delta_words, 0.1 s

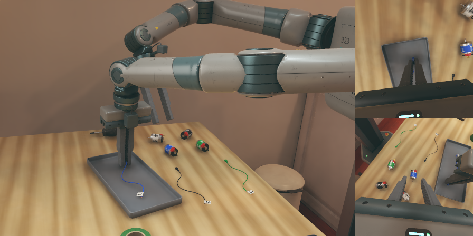R -24 399 1058, 34 86 -37, -74 0 -67, 46. L -123 481 923, -3 100 6, 86 -1 51, 8. Camera 506, 2 35 94, 100 -6 0

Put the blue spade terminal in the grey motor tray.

R right 0 L down 5 tipaway 0 close 8
